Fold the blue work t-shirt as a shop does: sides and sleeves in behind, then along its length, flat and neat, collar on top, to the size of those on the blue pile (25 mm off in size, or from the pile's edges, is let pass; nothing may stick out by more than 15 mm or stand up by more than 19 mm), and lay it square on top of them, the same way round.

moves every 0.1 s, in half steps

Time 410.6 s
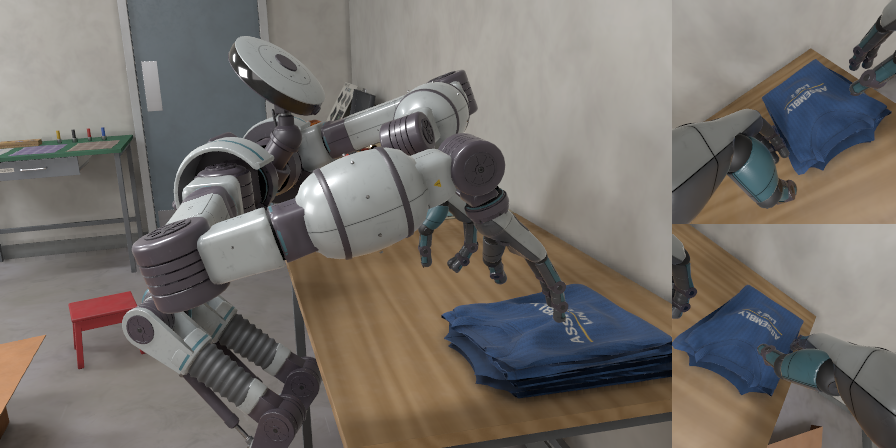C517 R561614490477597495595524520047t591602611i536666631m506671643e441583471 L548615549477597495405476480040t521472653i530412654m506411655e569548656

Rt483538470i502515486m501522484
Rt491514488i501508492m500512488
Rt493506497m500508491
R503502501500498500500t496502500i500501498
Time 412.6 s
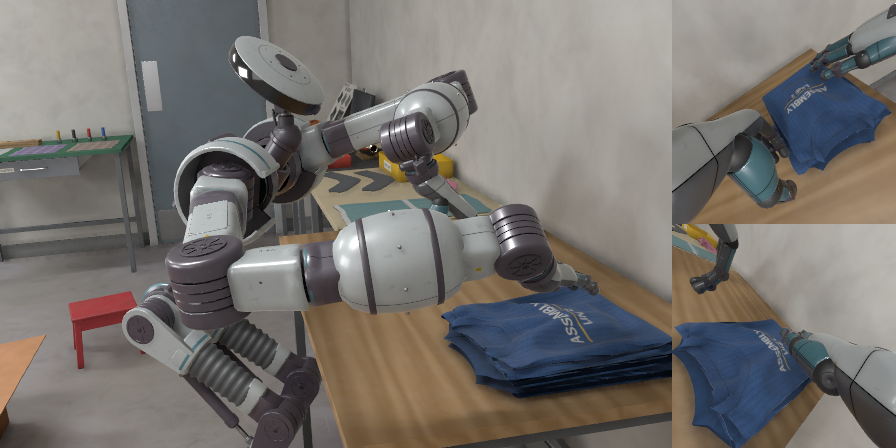C517 R583631495510599512569484570035t573628592i537677619m506689626e451591472 L548615549477597495405476480040t521472653i530412654m506411655e569548656

R528524505508478488500
R528526505509478490500
R527526508510478493500
R526526510511478495500
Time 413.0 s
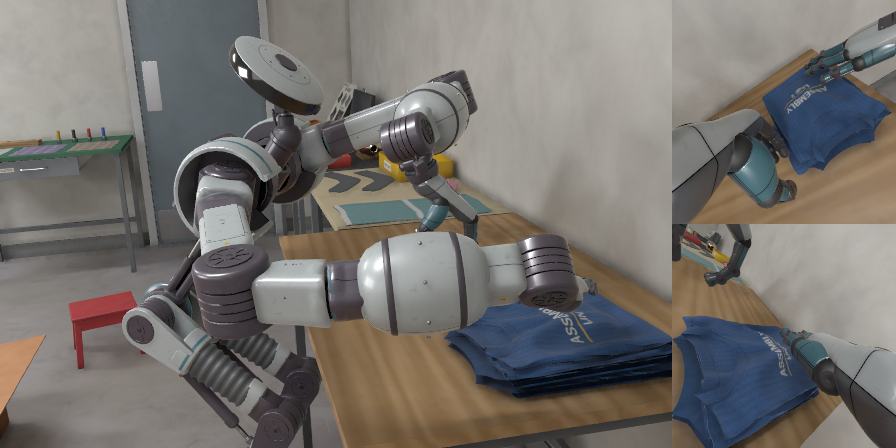C517 R589636497514597522555474579035t573628592i537677619m506689626e459596473 L548615549477597495405476480040t521472653i530412654m506411655e569548656

R525524513513478494500t500499500
R524526515513478494500t500499500
R525526517511478495500t499500500
R526526519511478495500e561520519
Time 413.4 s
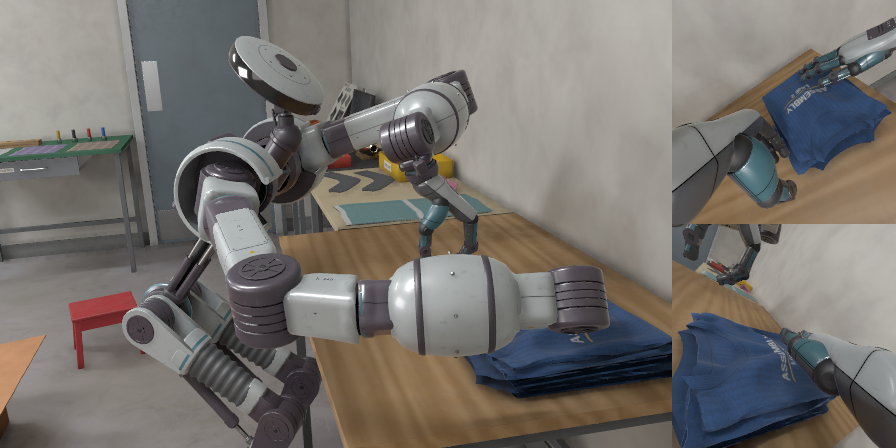C517 R595641501513593533540464585036t573627592i537677619m506689626e470601477 L548615549477597495405476480040t521472653i530412654m506411655e569548656

R525526522511478495500e557516521
R524528524511478495500
R523528527511476495500
R522526525510478498500
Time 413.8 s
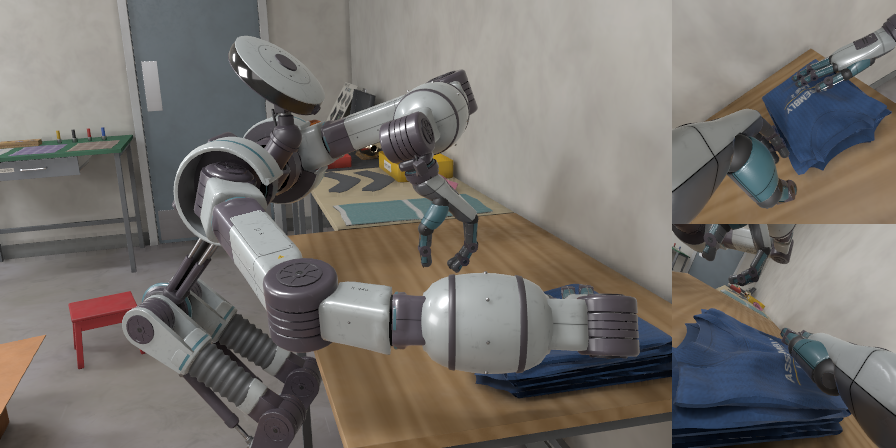C517 R600647506511589544523455586035t572628592i537677619m506689626e483606482 L548615549477597495405476480040t521472653i530412654m506411655e569548656

R521524523510480498500
R517520519507484497500
R513516514505488498500
R507508510502492499500
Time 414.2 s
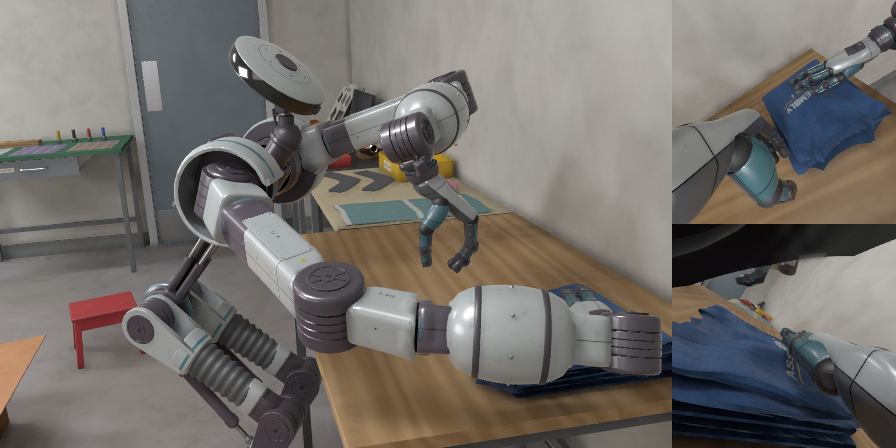C517 R603650510507586550513450586035t572628592i537677619m506689626e493610488 L548615549477597495405476480040t521472653i530412654m506411655e569548656

R502504505500496500500
hold
hold
R499506498498500501500
R498514496496500500500
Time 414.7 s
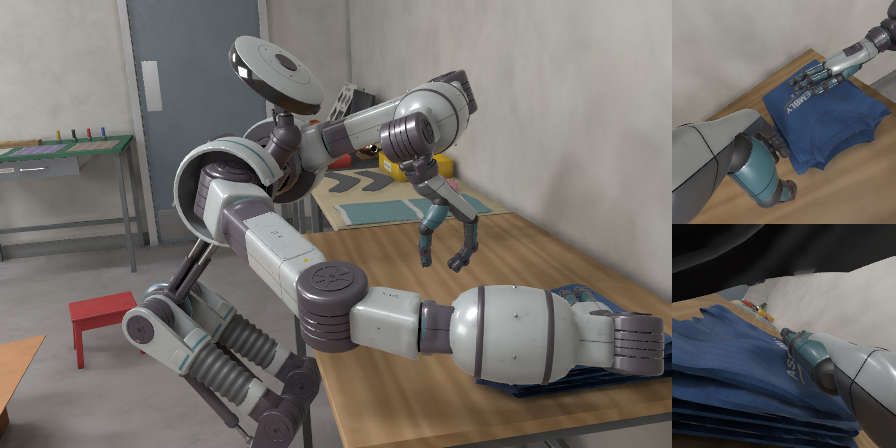C517 R603651511507587549512450586035t572628592i537677619m506689626e495610489 L548615549477597495405476480040t521472653i530412654m506411655e569548656

R500518496494500501500
R500516496494500501500
R499514498494500501500
R498516496494500501500
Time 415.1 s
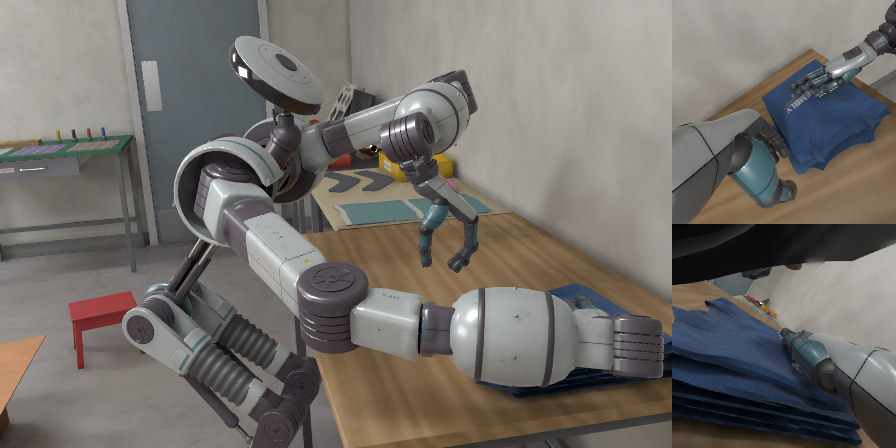C517 R603655510506589545512454588035t572628592i537677619m506689626e495611489 L548615549477597495405476480040t521472653i530412654m506411655e569548656

R498514496
R500512500498500501500
R500512500e500498500
R500512500e500496500
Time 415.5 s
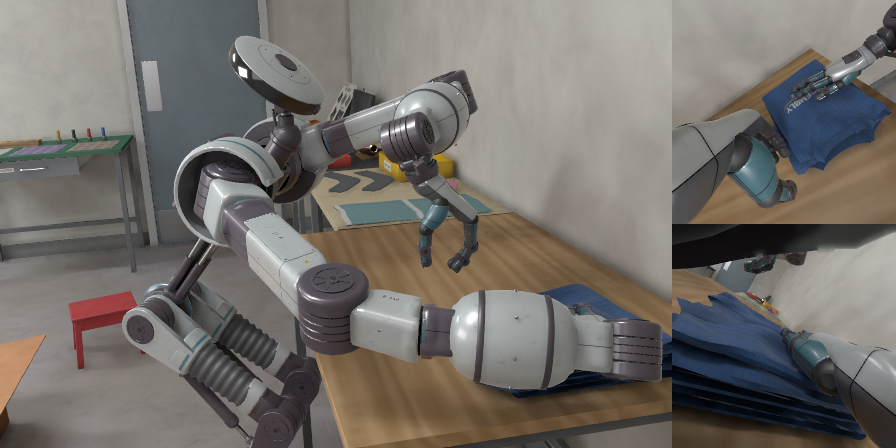C517 R603658509506590543512456589035t572628592i537677619m506689626e495611489 L548615549477597495405476480040t521472653i530412654m506411655e569548656

R500510500
R500512500
R500514500
R500512500
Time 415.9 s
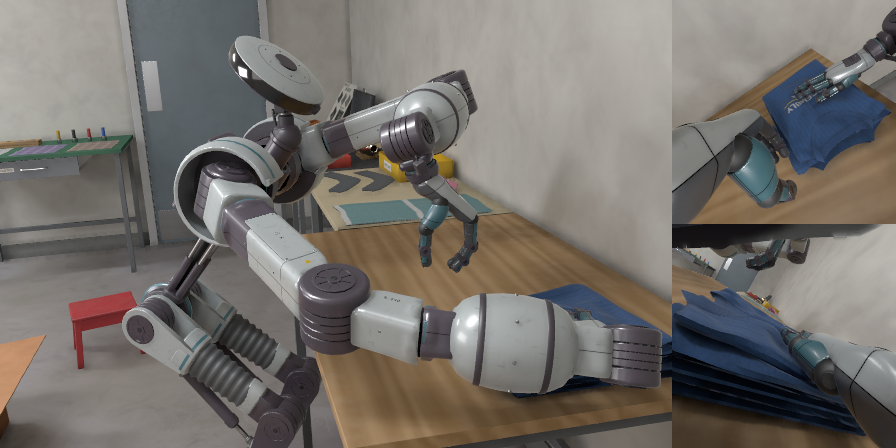C517 R602660509506590544512456589035t572628592i537677619m506689626e495612489 L548615549477597495405476480040t521472653i530412654m506411655e569548656

R500512500
R500512500
Rt501500500
hold
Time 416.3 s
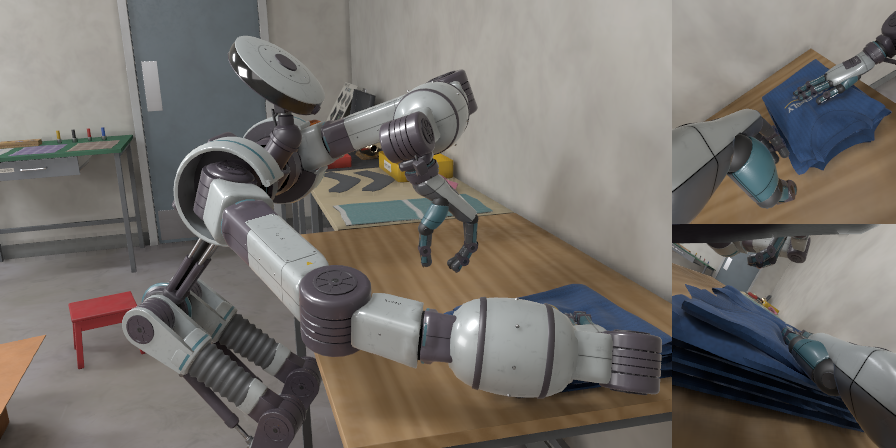C517 R602662509506590544512456589036t572628591i537678618m506690625e495613489 L548615549477597495405476480040t521472653i530412654m506411655e569548656

Ri500499502m500499501
hold
hold
Rm500499502
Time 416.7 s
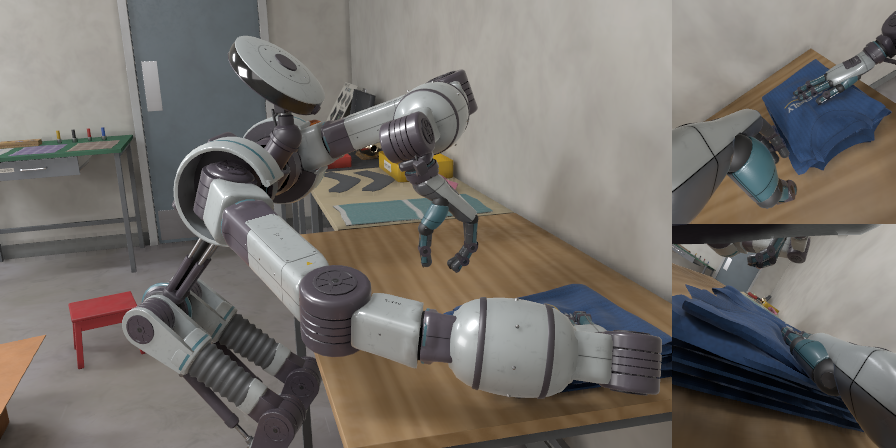C517 R602662509506590544512456589036t573628591i537678619m506690625e495613489 L548615549477597495405476480040t521472653i530412654m506411655e569548656

Rt499500501
Ri501498502
hold
Rt501499501
Rt501499500m499499501
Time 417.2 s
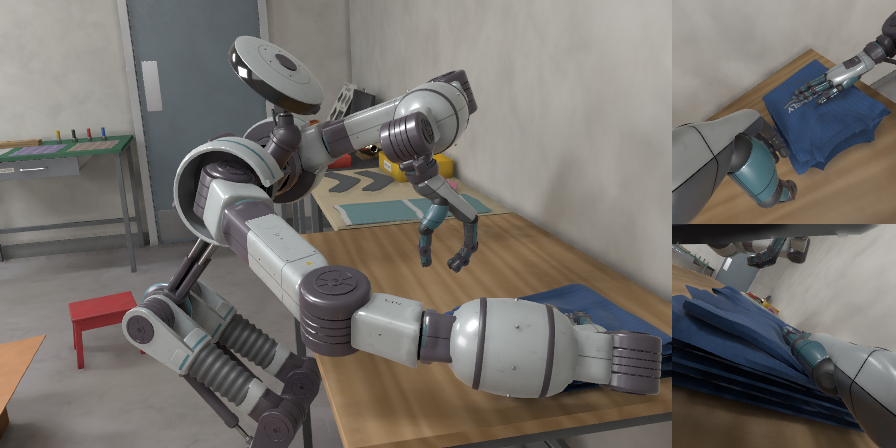C517 R602662509506590544512455589036t573628592i538677619m506690626e495613489 L548615549477597495405476480040t521472653i530412654m506411655e569548656

hold
Rt499500500
R500506500m500499501
R500508500i500499501
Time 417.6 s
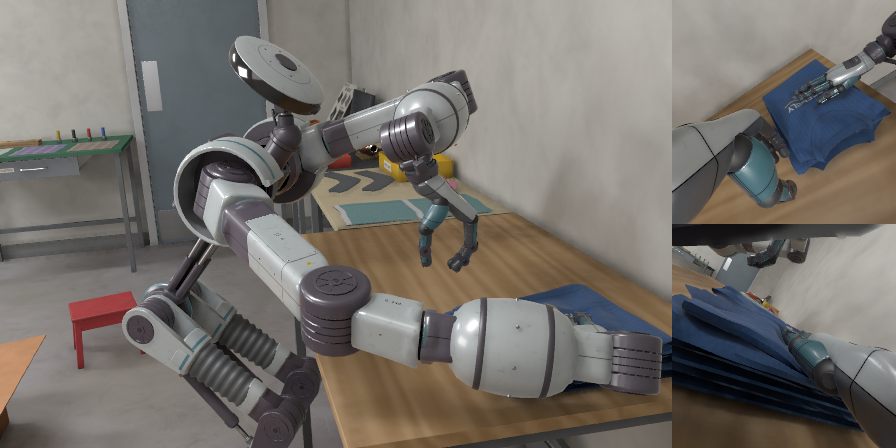C517 R602662509506590544512455589036t572628592i538677619m506690626e495613490 L548615549477597495405476480040t521472653i530412654m506411655e569548656

R500510500
hold
hold
Ri500498502m500498501
hold
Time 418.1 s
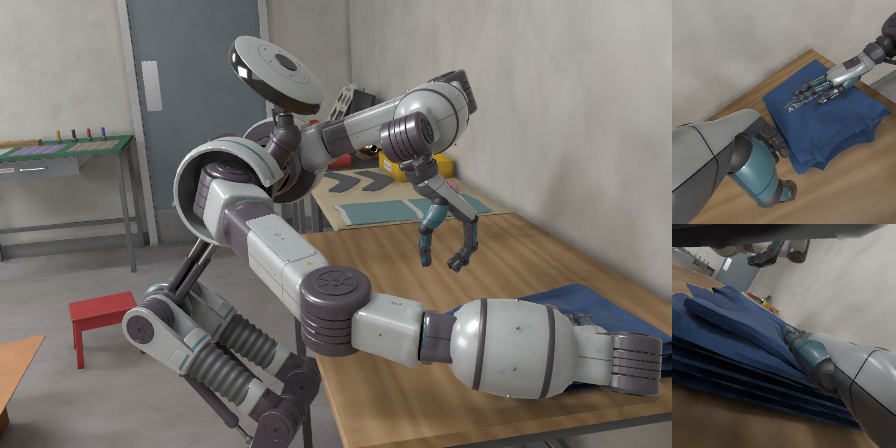C517 R602662509506590544512455589036t572628592i538678619m506690625e496613490 L548615549477597495405476480040t521472653i530412654m506411655e569548656

Ri500498503
hold
R500504500m499499502
R500500500
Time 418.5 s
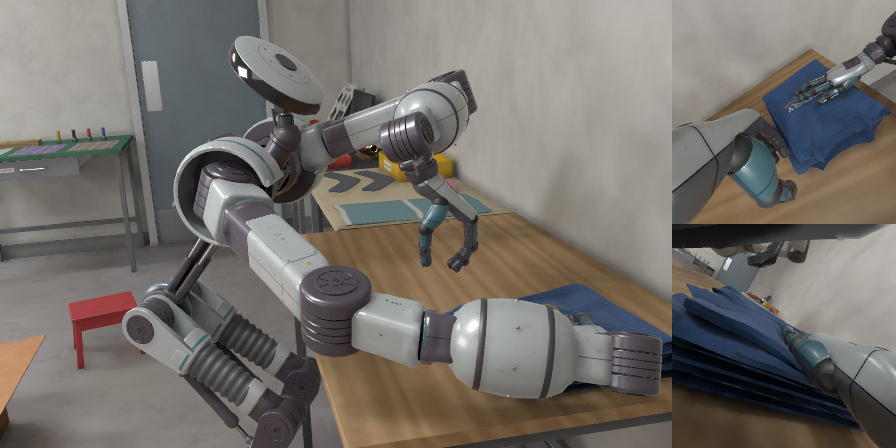C517 R602662509506590544512455589035t572628592i538678619m506689625e496613490 L548615549477597495405476480040t521472653i530412654m506411655e569548656

R500496500
R500492500i500498502m500499502
R500490500t501500500
R501488502
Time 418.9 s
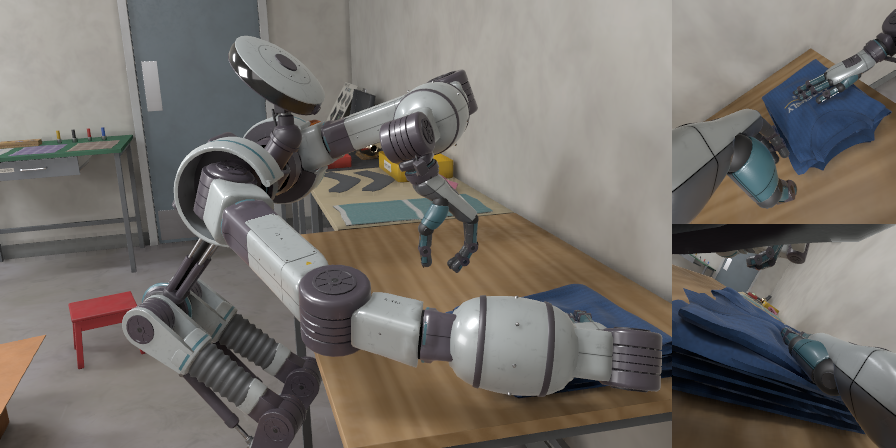C517 R602661509506590544512456589035t572628592i537676621m506689627e495612489 L548615549477597495405476480040t521472653i530412654m506411655e569548656

R501484502i500499500m500500499
R500482500i500501499
R499480498t499500500i500502498
R500480500
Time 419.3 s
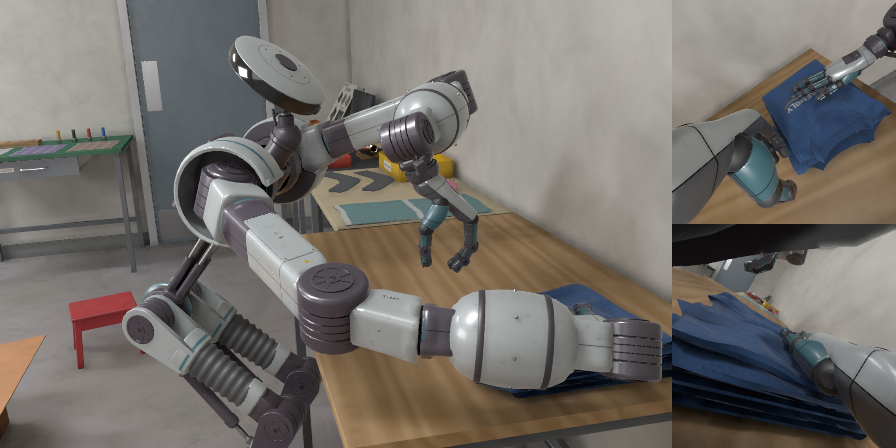C517 R602657509506590543512456589035t573628592i538677620m506689626e495611489 L548615549477597495405476480040t521472653i530412654m506411655e569548656

R500480500
R500482500
R500482500e498486496
R500482500
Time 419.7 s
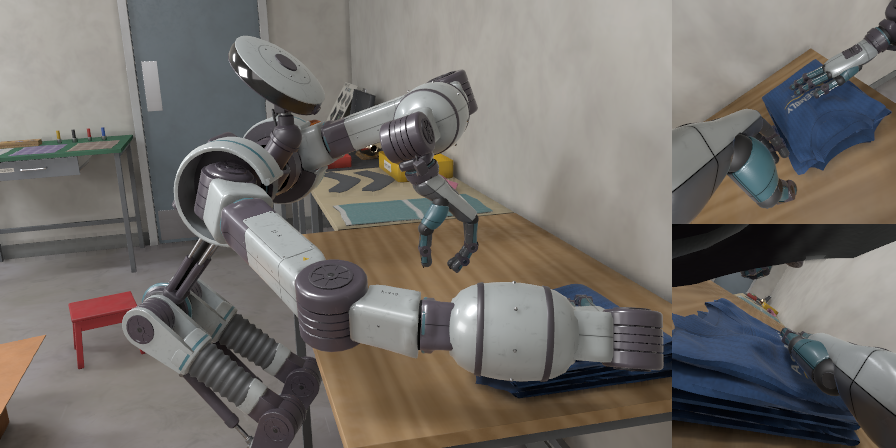C517 R603653509506590543512456589035t572628592i538677620m506689626e494609488 L548615549477597495405476480040t521472653i530412654m506411655e569548656

R500484500
hold
hold
hold
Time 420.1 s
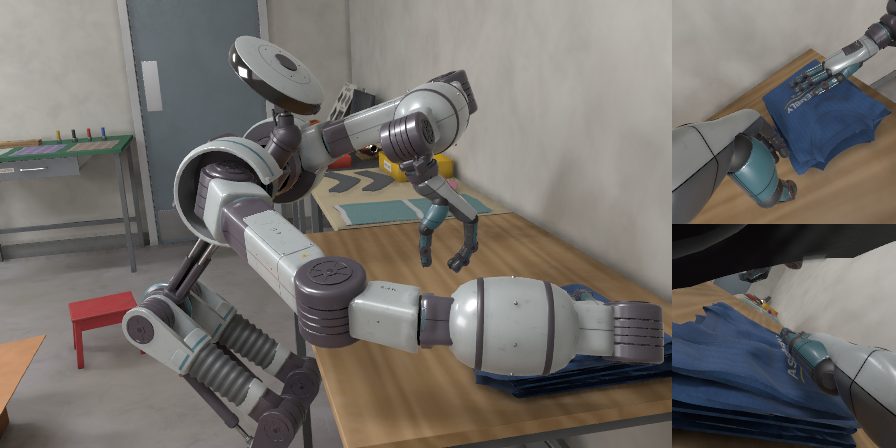C517 R602651509506590543512456589035t572628592i538677620m506689626e494608488 L548615549477597495405476480040t521472653i530412654m506411655e569548656

R500500500
R499500503
R492500512498500501500
R486502522496500502500
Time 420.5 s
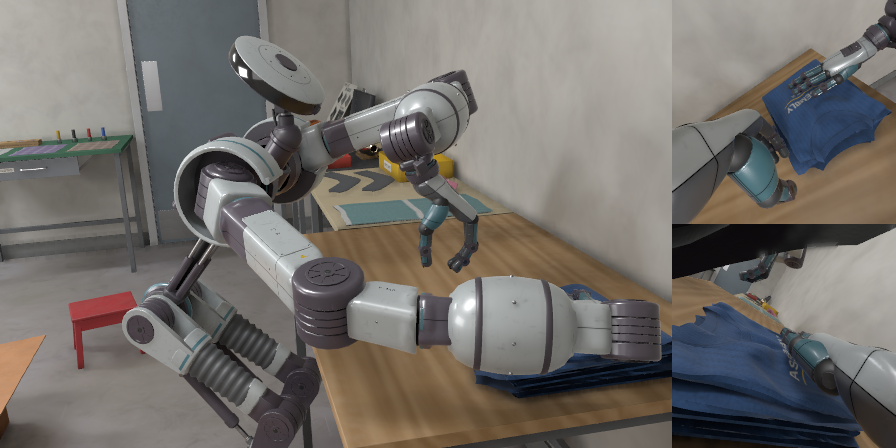C517 R601651511505590542512457590035t572628592i538677620m506689626e493608487 L548615549477597495405476480040t521472653i530412654m506411655e569548656

R482502528494500501500
R482502528494500501500
R482502528494500501500
R483506525496500500500
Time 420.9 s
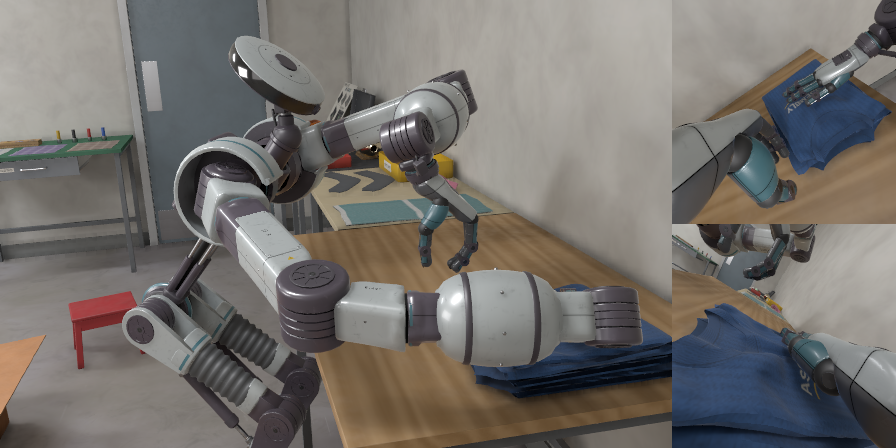C517 R597652517505593537512462592035t572628592i538677620m506689626e487608484 L548615549477597495405476480040t521472653i530412654m506411655e569548656

R489512516
R496522506500500500500
R500526500e503504501
R502526499e501502502
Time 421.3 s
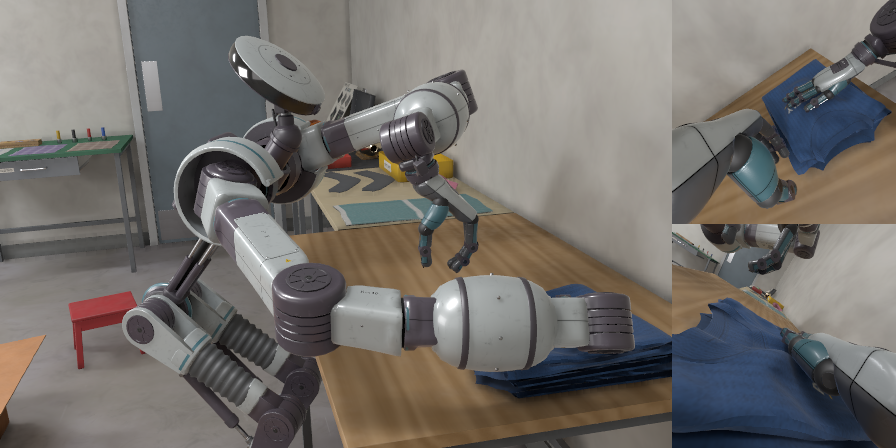C517 R597656518505593537512463592035t572628592i538677620m506689626e485609483 L548615549477597495405476480040t521472653i530412654m506411655e569548656

R500518500
R500514500
R500510500
R500510500
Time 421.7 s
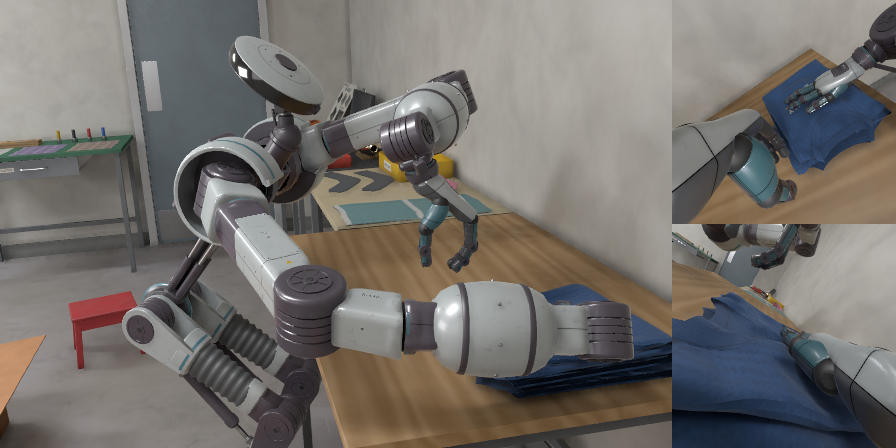C517 R597659518505593537512462592035t572628592i538678619m506689626e486610484 L548615549477597495405476480040t521472653i530412654m506411655e569548656

R500512500
R500512500
Rm501500500
hold
Ri500498501m501500501
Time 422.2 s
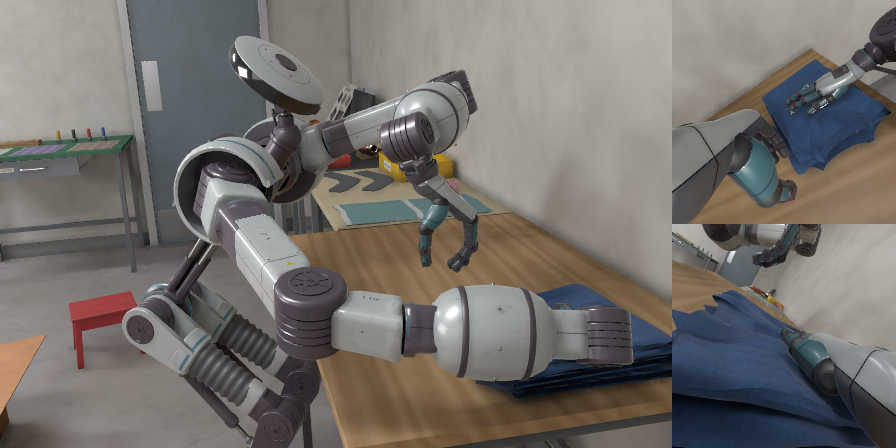C517 R597660518505592538512462592036t572628592i538678618m506690625e486611484 L548615549477597495405476480040t521472653i530412654m506411655e569548656

R500502500
R500490500
R500478500i500498502m500499502
R500470500
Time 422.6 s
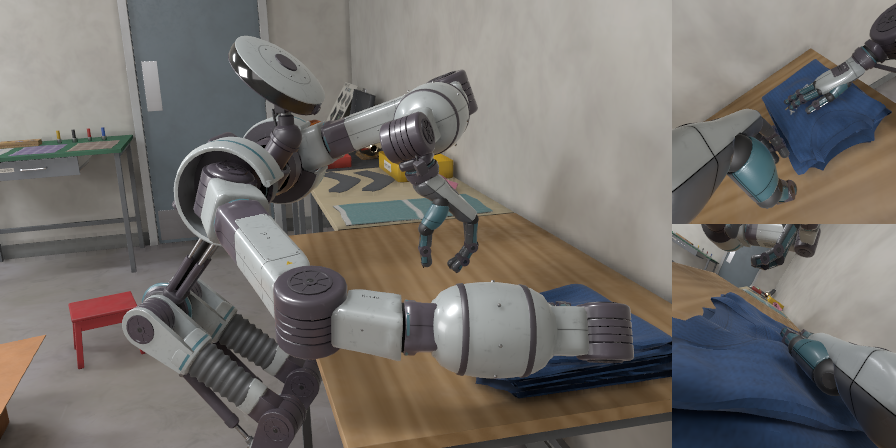C517 R597658518505593538513462592035t572628592i538677619m507690626e486610484 L548615549477597495405476480040t521472653i530412654m506411655e569548656

R500468500i500500501m500499500
R500466500i500501500
R497470497e496482495
R482482479m500499500
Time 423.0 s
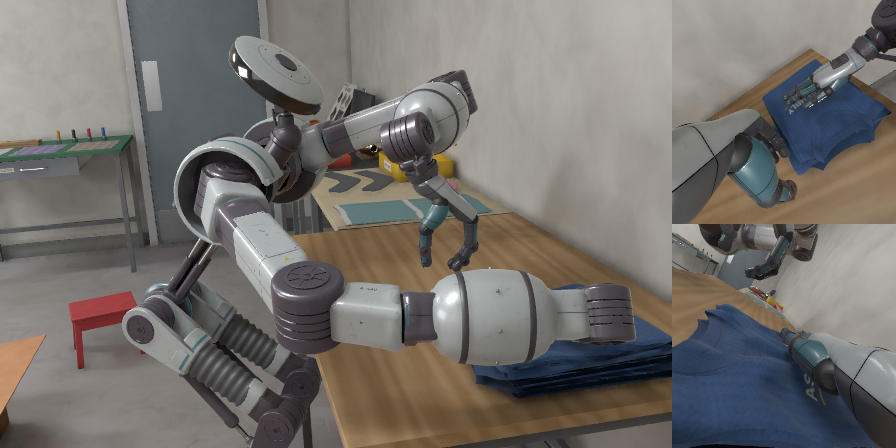C517 R596651518505593537512463592034t572628592i538677620m507686630e485607483 L548615549477597495405476480040t521472653i530412654m506411655e569548656

R467496460502500499500m500499500
R458504451504500500500m500499500
R458504449m500506492
R460502450e470494487
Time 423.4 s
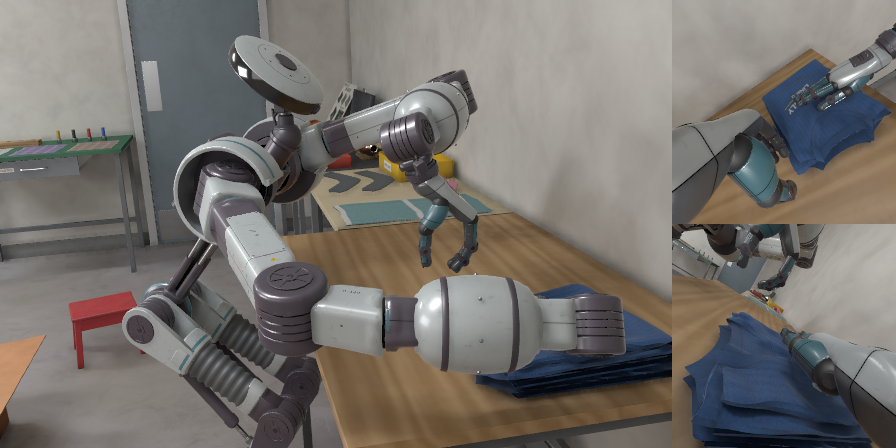C517 R588651508505592539513461591031t572628592i538677620m507682635e478607480 L548615549477597495405476480040t521472653i530412654m506411655e569548656

R459502452502500499500e468492486
R459502452e468494488
R462504453503500501500e473498492
R476514471e486502498
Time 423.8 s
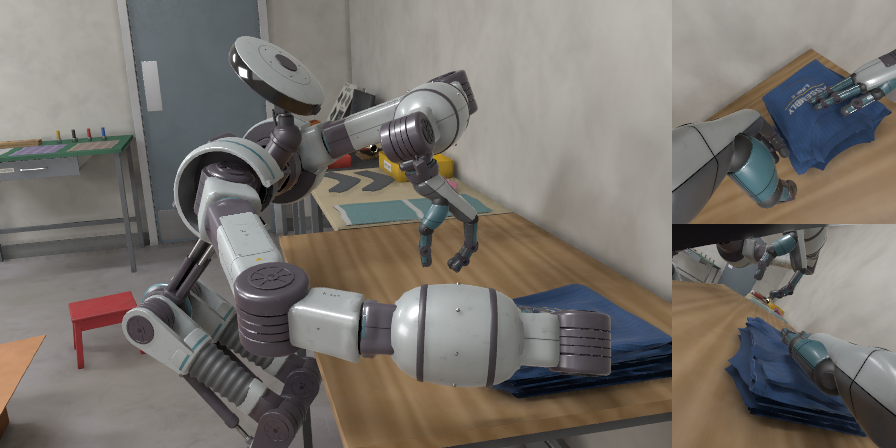C517 R580651498506591540512459591033t572628592i538677620m507686631e471606478 L548615549477597495405476480040t521472653i530412654m506411655e569548656

R491524491m500499500
R500530500m500504495
R503528501
R500522500
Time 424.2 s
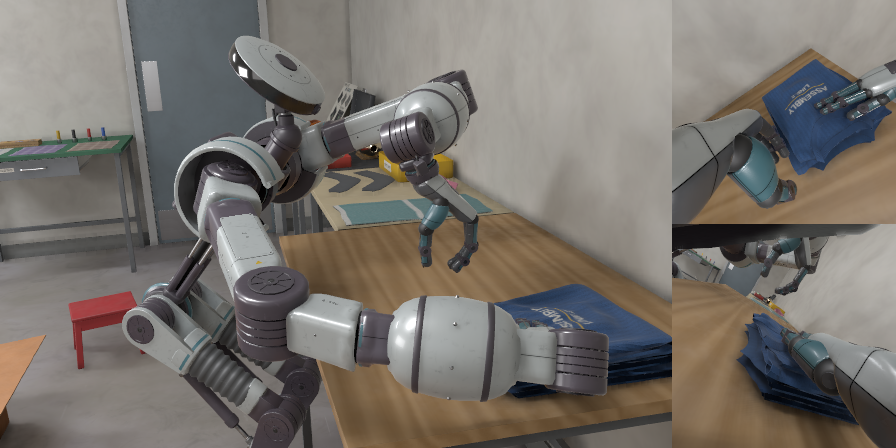C517 R579657497505591541512459590033t572628592i538677620m507685632e471608478 L548615549477597495405476480040t521472653i530412654m506411655e569548656

R500514500
R500510500m500499500
R501510502
R501512502
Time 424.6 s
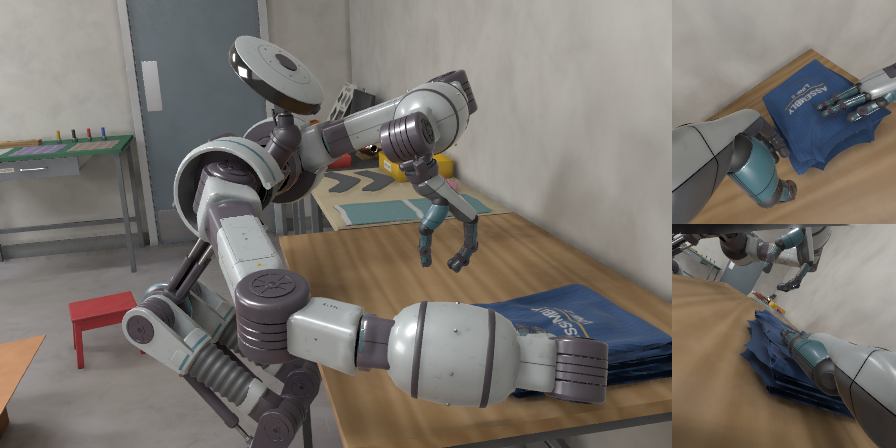C517 R579660497505591541512459590032t572628592i538677620m507684633e472609478 L548615549477597495405476480040t521472653i530412654m506411655e569548656

R500512500m500507491
Rm499508489
Rm499507489
Rm500502495
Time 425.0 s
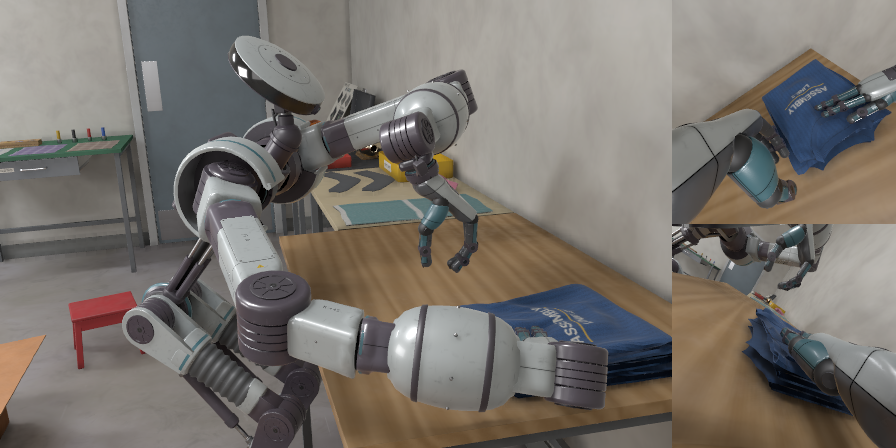C517 R579661497505591541512459590035t572628592i538677620m506690626e472609478 L548615549477597495405476480040t521472653i530412654m506411655e569548656

Rm500503493
R500486500m500500499
R500472500m500498503
R500464500
